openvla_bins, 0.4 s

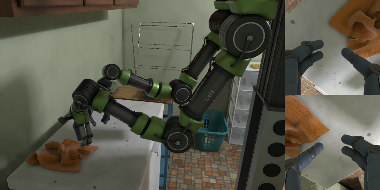R -199 122 1106, -2 93 36, 79 -21 58, 32, tips 0 -25 146, 12 24 147, -12 23 147. L -239 180 954, -2 93 36, -62 -29 72, 32, tips 0 25 145, 12 -24 146, -12 -24 147. Base. Camera 1496, 2 -93 -36

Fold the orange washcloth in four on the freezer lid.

128 128 128 128 128 128 65 128 128 128 128 128 128 128 128 128 128 128 128 128 128 128 64 128 128 128 128 128 128 128 128 128 128 146 128
